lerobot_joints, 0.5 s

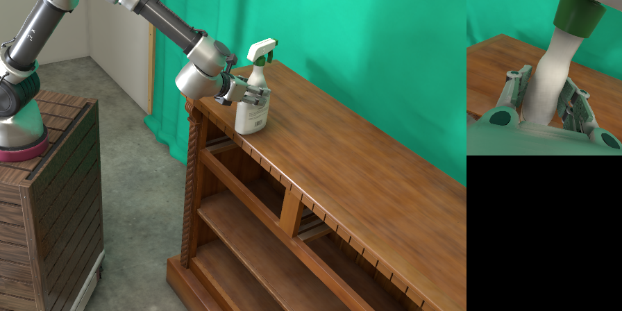R joints 2 25 97 84 48 68, 918 69 1086, 55 72 -42, 80 -60 0, 55. Camera 1037 -1350 1860, -9 81 -57, 98 18 10
{"j1.pos": 2.3, "j2.pos": 25.5, "j3.pos": 96.7, "j4.pos": 84.1, "j5.pos": 48.5, "j6.pos": 67.7, "grip.pos": 49}

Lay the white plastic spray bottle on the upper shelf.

{"j1.pos": 3.7, "j2.pos": 21.6, "j3.pos": 97.6, "j4.pos": 81.0, "j5.pos": 50.1, "j6.pos": 71.4, "grip.pos": 41}
